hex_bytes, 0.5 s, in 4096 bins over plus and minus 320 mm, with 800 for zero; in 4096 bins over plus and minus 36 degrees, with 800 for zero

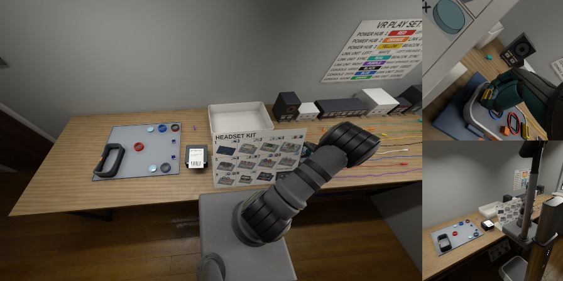R 496 693 400, 0 100 0, -5 0 100, 21, tips 14 22 105, 18 58 105, 4 54 105. Base. Head -5 55. Camera 1540, 0 82 57, 100 0 0

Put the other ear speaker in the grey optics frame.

8037FF81A800800800EC9800800800800800800800800800800800800800800
